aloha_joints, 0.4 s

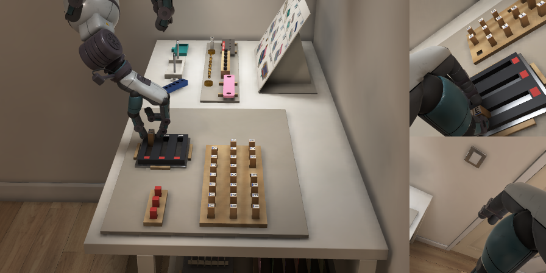R joints 99 50 -64 114 -114 94 -123, 669 -182 522, 0 0 -100, 100 0 0, 119, tips 21 -14 152, 30 130 154, 6 130 155. L joints 94 67 -123 122 21 -59 99, 546 339 58, 0 2 -100, -97 -24 0, 8, tips 21 -37 153, 23 -79 155, 9 -53 89. Torso joints 551. Camera 984 -1036 768, -19 87 -45, 98 21 -1
[1.640, 1.177, -2.141, 2.123, 0.360, -1.022, 1.734, 0.07, 0.021, -0.037, 0.153, 0.023, -0.079, 0.155, 0.009, -0.053, 0.089, 1.731, 0.873, -1.123, 1.986, -1.991, 1.646, -2.142, 1.00, 0.021, -0.014, 0.152, 0.030, 0.130, 0.154, 0.006, 0.130, 0.155, 0.551]

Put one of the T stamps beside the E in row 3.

[1.711, 1.175, -2.133, 2.148, 0.446, -1.053, 1.684, 0.07, 0.021, -0.037, 0.153, 0.023, -0.079, 0.155, 0.008, -0.054, 0.092, 1.728, 0.873, -1.124, 1.983, -1.992, 1.643, -2.144, 1.00, 0.021, -0.014, 0.152, 0.030, 0.130, 0.154, 0.006, 0.130, 0.155, 0.551]
